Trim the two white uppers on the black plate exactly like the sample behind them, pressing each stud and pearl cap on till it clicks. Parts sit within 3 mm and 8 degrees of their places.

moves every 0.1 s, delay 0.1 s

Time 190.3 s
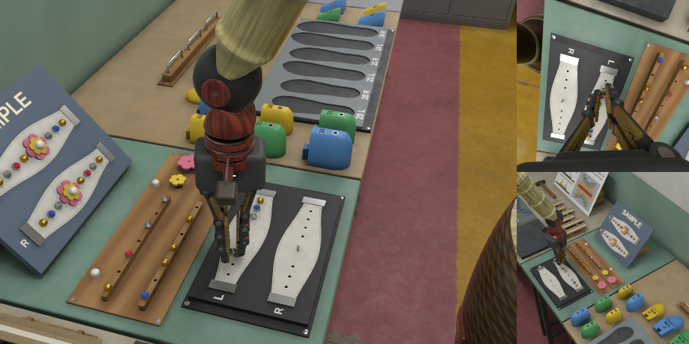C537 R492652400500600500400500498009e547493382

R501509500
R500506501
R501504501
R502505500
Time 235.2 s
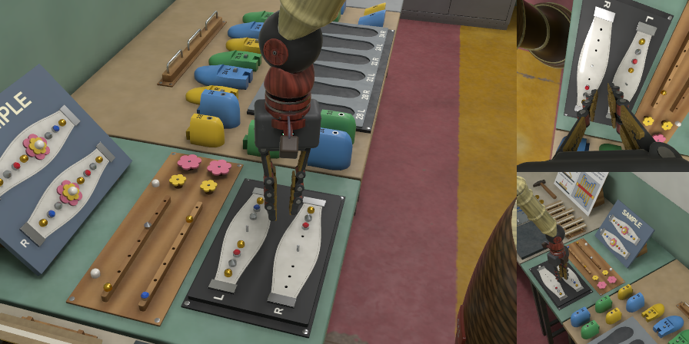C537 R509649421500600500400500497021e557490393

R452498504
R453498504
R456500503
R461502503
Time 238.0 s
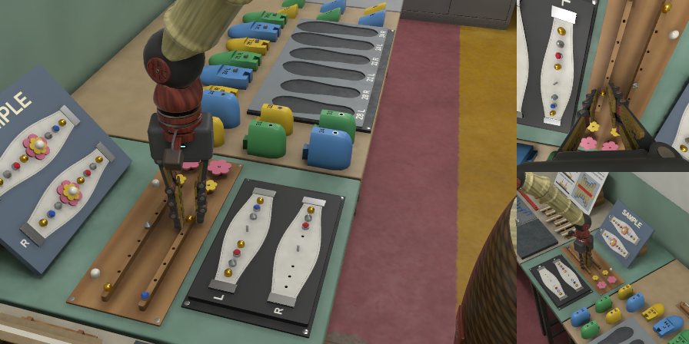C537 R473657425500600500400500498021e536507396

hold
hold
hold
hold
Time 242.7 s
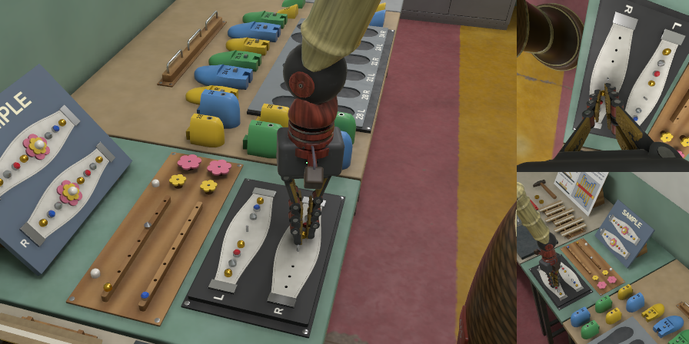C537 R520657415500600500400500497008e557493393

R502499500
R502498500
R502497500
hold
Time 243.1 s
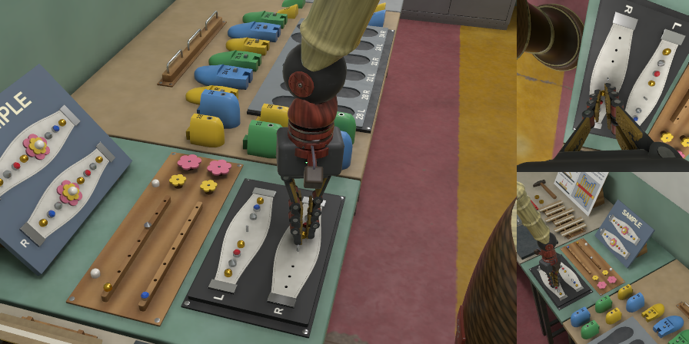C537 R520657415500600500400500497008e558492393

hold
R501497500500500500513
hold
hold
hold
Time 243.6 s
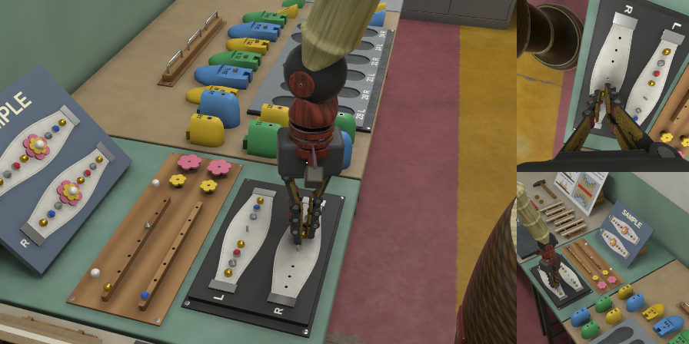C537 R520657415500600500400500497008e558492393

hold
R501499500
R501497500
R501493500
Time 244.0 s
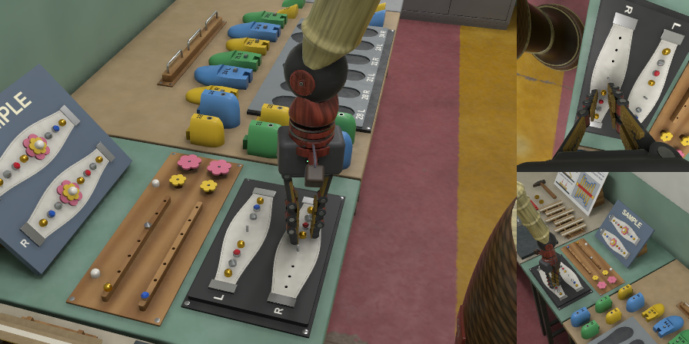C537 R520657415500600500400500497021e558492393

R500488499
R499484499
R495484500
R489487501
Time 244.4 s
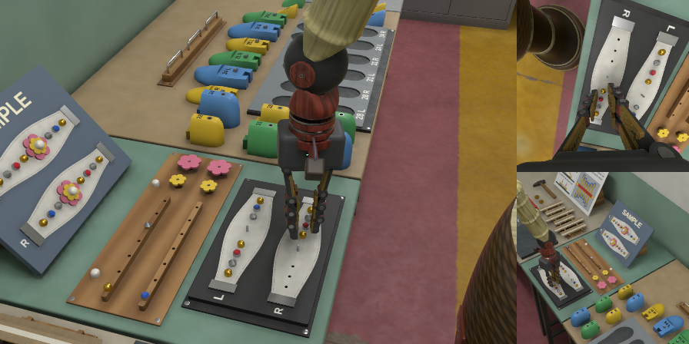C537 R520653415500600500400500497021e560489391

R479491502
R470495503
R461498503
R454499503
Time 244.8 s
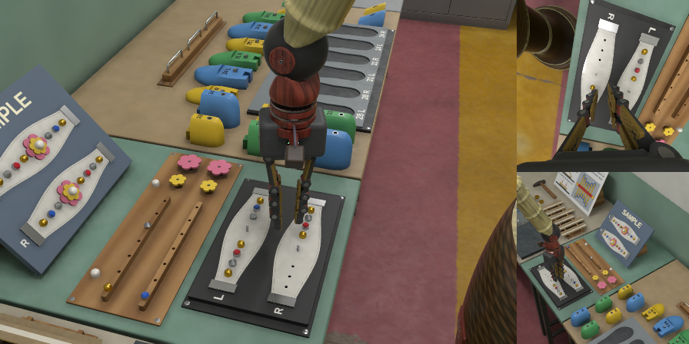C537 R511650416500600500400500497021e558489390

R449498504
R449498504
R448497504
R448498504
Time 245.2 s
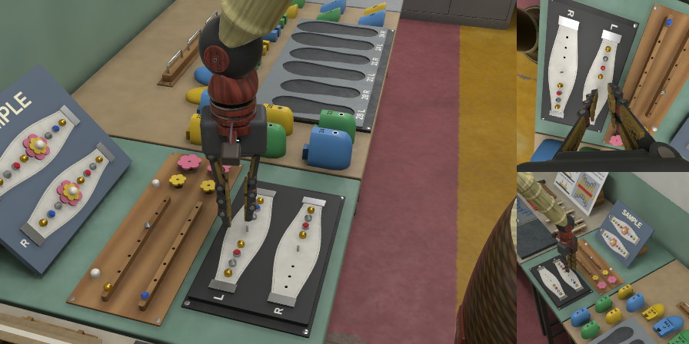C537 R488650418501600500400501497021e545497391

R449499504
R452500504
R458502503
R466503503
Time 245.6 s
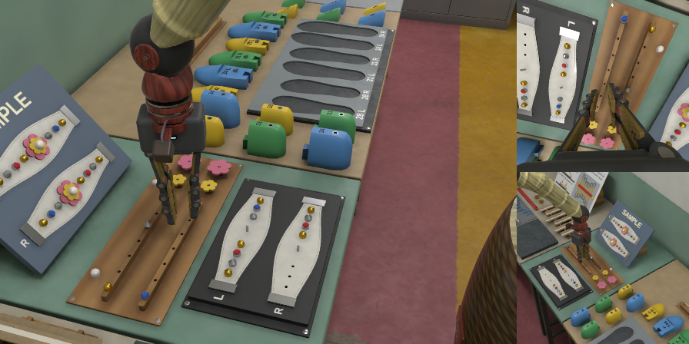C537 R469650420501600500400501497021e536504392

R476504502
R485503501
R492501501
hold
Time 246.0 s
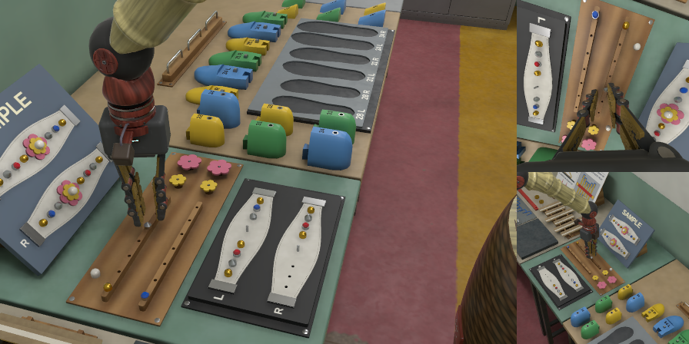C537 R457653421501600500400501497021e530511392

hold
R502499500500500501500
R501499500
hold
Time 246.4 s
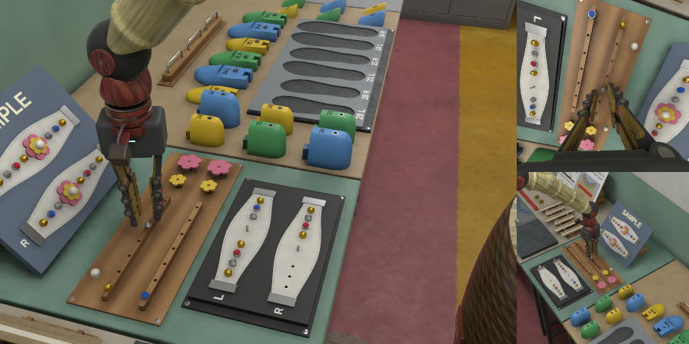C537 R457653421500600500400500497021e530511392

hold
hold
R501503500
R501507500
R501509499
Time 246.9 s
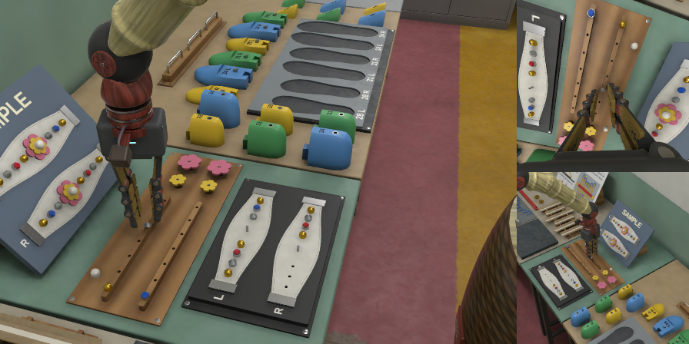C537 R456654421500600500400500497021e529512393

R500507500
R501505500
R501502500
R501500500
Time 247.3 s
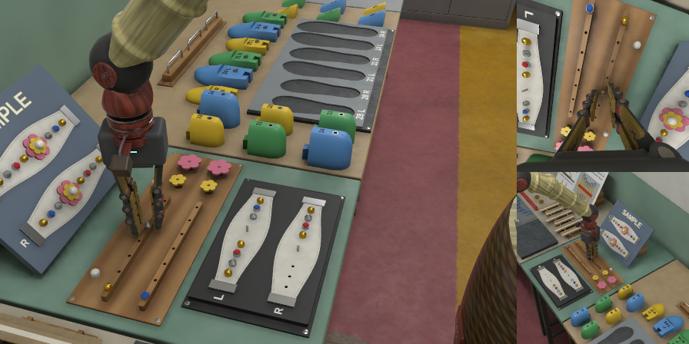C537 R456657421500600500400500497021e528514393

hold
R501499500500500500479
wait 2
Re495501501
hold
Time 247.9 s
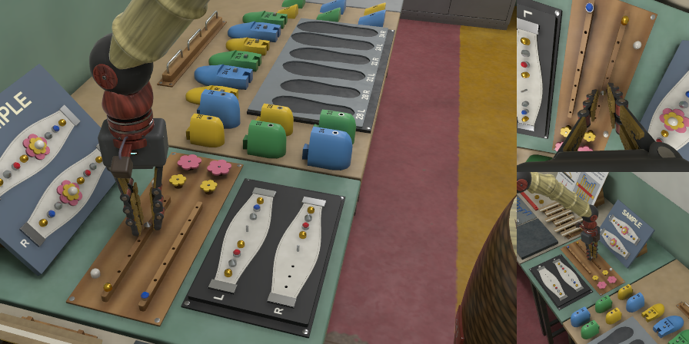C537 R456658421500600500400500497013e528514393

hold
hold
hold
hold
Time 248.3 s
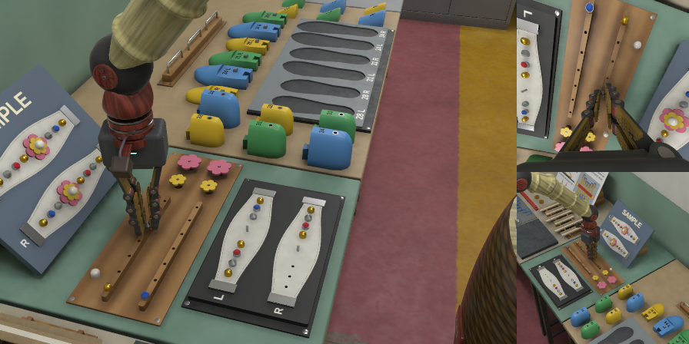C537 R456658421500600500400500497009e528514393

hold
hold
hold
R501494500
R502490500
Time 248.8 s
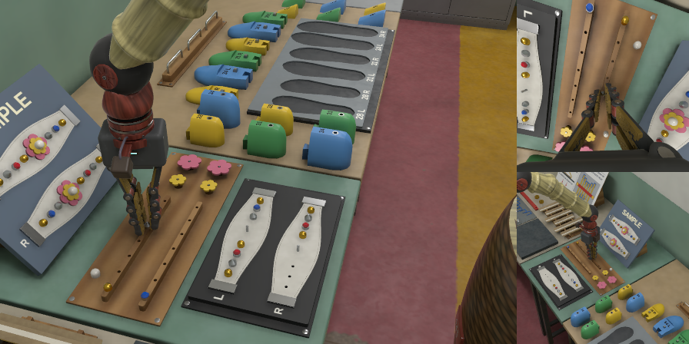C537 R456657421500600500400500497009e528514393

R503484499
R506482498
R512483496
R520488493
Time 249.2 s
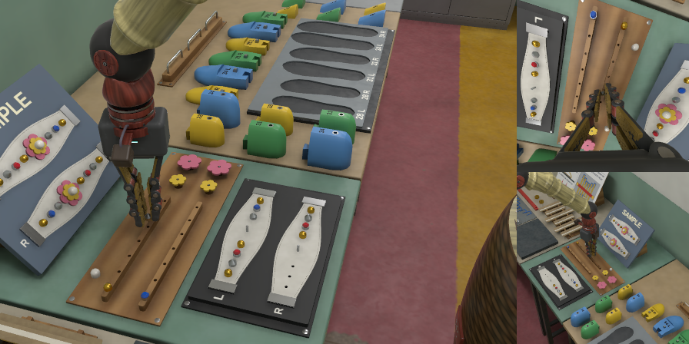C537 R458652421500600500400500497009e530510392

R529494489
R536497487
R543498485
R546498484
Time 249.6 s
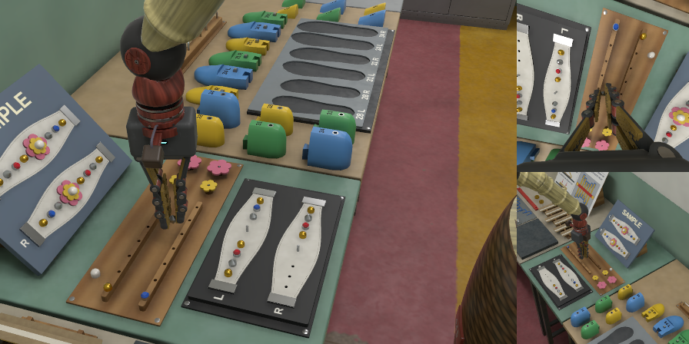C537 R470650416499600500400499497009e536503390

R548499483
R548499483
R548500483
R547499483
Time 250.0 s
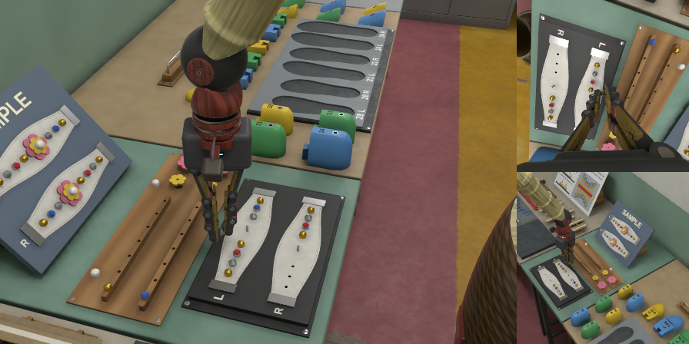C537 R490650409499600500400499497009e546494386

R546500483
R543501484
R536502487
R528502491
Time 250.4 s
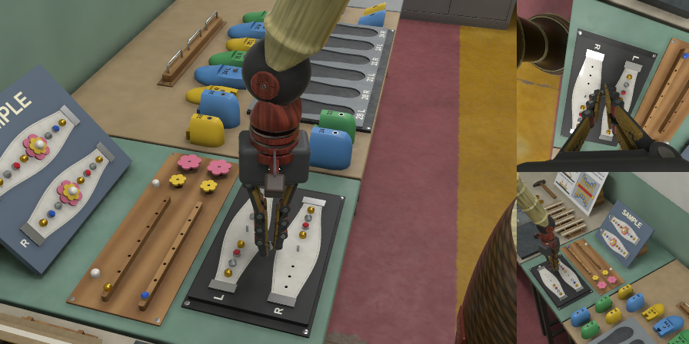C537 R509650401499600500400499497009e556488383

R519502494
R512502496
R505500498
hold
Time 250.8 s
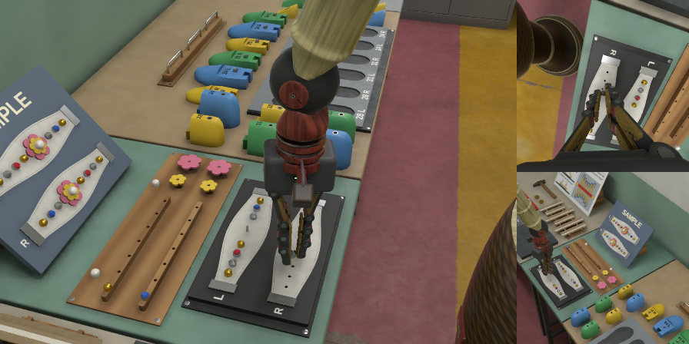C537 R515651399500600500400500497009e558487382

hold
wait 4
R501503501
R501508501
R502509501
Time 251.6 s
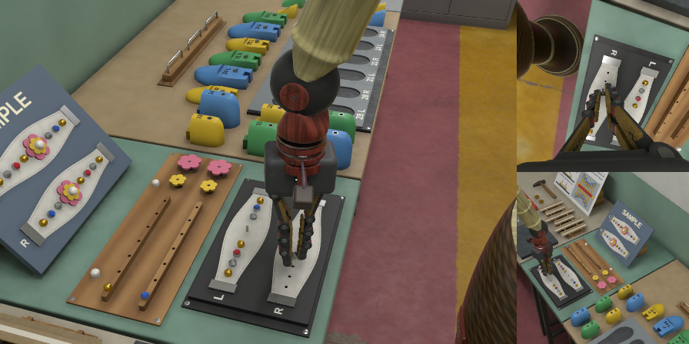C537 R515653399500600500400500497009e556488383

R501506501
R501504500
R501504500
R501507500
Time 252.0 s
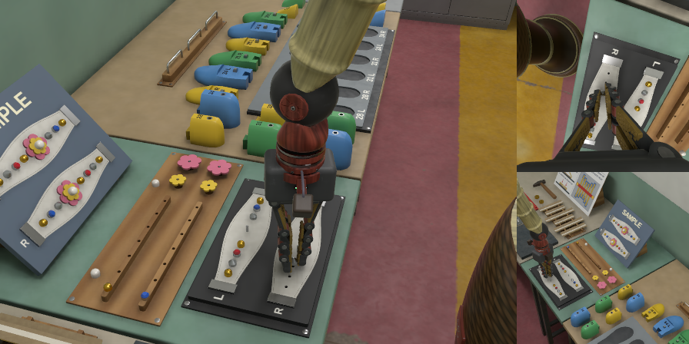C537 R515656399500600500400500497009e555490383

R501509500
R501510500
R501512500
hold
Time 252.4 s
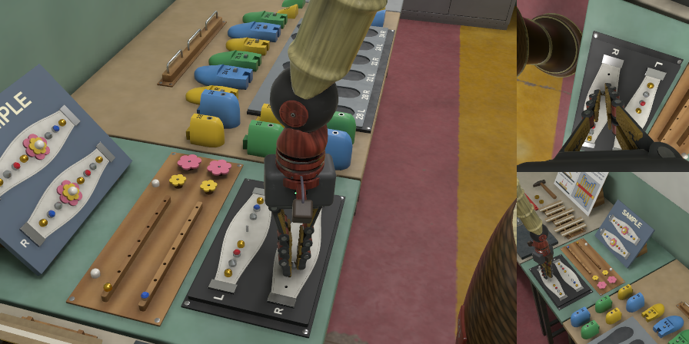C537 R515658399500600500400500497009e553492384

hold
hold
R502508500
R502504500
